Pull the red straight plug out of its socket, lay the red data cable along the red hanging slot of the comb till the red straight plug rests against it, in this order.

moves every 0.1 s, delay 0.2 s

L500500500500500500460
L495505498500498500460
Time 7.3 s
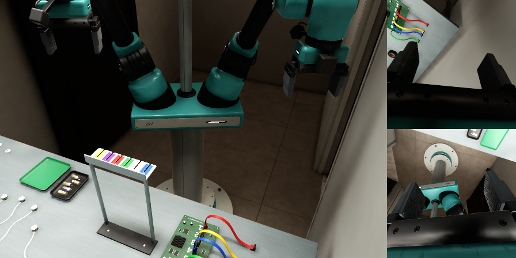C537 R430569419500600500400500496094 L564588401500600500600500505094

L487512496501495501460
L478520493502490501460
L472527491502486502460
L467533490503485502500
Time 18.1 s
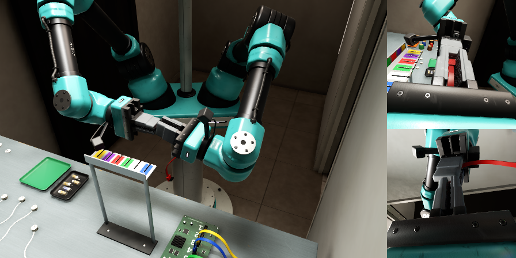C537 R477609401591500460500600500004 L478609400411478539540501592013

hold
hold
R499500500501500503500 L503499499501500500540
R497501500503500508500 L509498496501500500540
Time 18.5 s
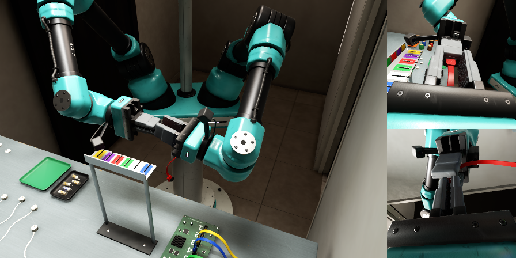C537 R477609401591500460500600500004 L478609400411478539540501592026

R495502501506500513500 L516497494500500500540
R493503502508500516500 L521497493500500500540
R491503502508500518500 L525496492500500500540
R490504501508500519500 L528495493500500500532
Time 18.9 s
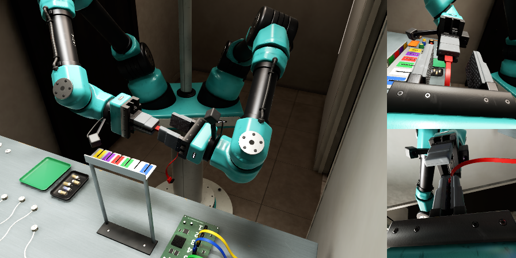C537 R475610401591515460486599506004 L483608398411478539540500592057

R490504501508500518500 L528495495
R491504501508501518500 L525496497
R490504501508501519500 L520498499
R490503501508500518500 L516498501
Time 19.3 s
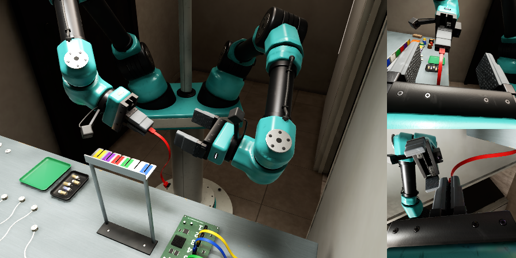C537 R471612402582544464460590518004 L494606395411478539540500592093

R491504500508500518500 L510498501
R491504499508500518500 L504499500
R491504499508500519500
R491505499508500518500
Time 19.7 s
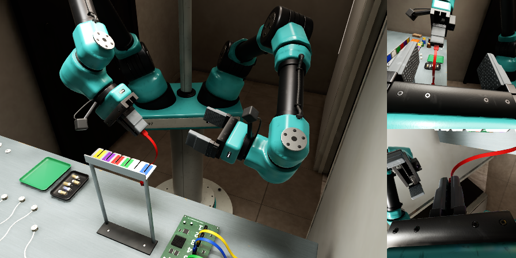C537 R466613402567568471438573528004 L500606395411478539540500592094

R491505498508500518500
R491505497508500518500
R492505496508500519500
R493505496508500518500
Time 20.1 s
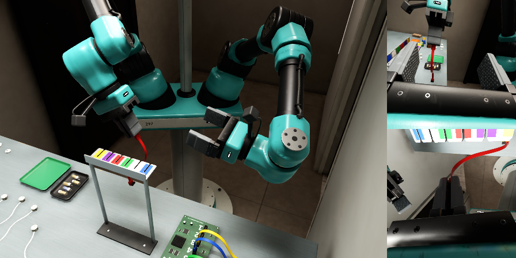C537 R462615401545587480421550535004 L500605395411478539540500592094

R494504496508500518500
R496503496509499518500
R498502496508499517500
R498502496507500516500
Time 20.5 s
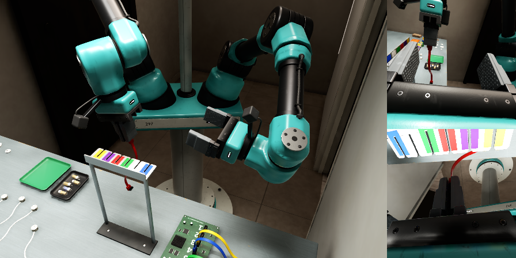C537 R459616399520598491411522540004 L500606395411478539540500592094

R499501498505500511500
R500500499502500505500
hold
hold
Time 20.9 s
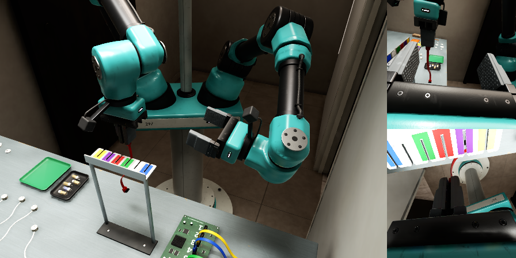C537 R458617398501600500409501540004 L500606395411478539540500592094

hold
hold
hold
hold
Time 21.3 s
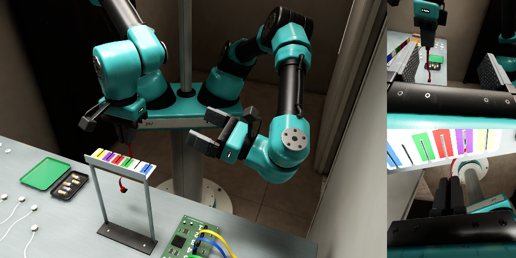C537 R458617398500600499409500541004 L500606395411478539540500592094

hold
R497501494501500500500
R494502488501499501500
R494502487
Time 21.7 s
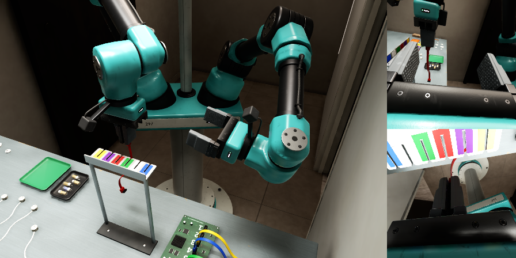C537 R458617398500600500409500540004 L500605395411478539540500592094

R495501488
R495500489
R496500490
R496502491
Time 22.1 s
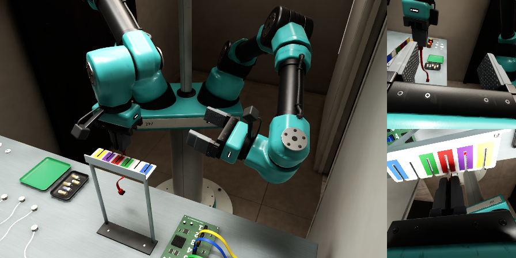C537 R455617392499600500408499540004 L500606395411478539540500592094

R495502490
R496503492
R497503494
R498504497
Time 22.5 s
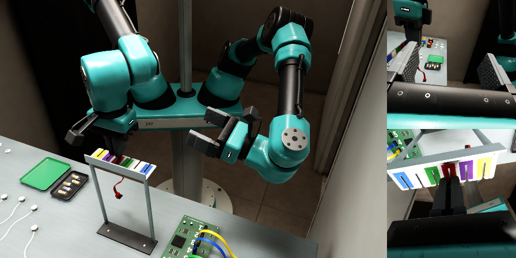C537 R454618388499600500408499540004 L500606395411478539540500592094

R499503498
R499503499
hold
hold
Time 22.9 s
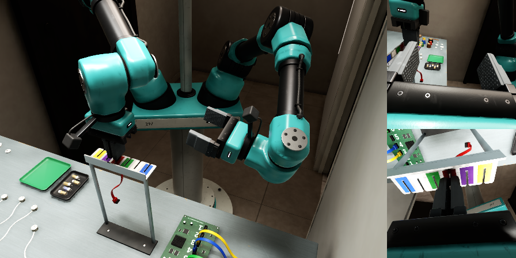C537 R453619387500600500408499540004 L500605395411478539540500592094

hold
hold
hold
hold
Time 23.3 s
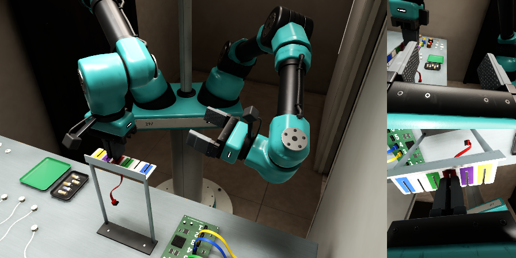C537 R453619387500600500408500540004 L500605395411478539540500592094

hold
hold
hold
hold
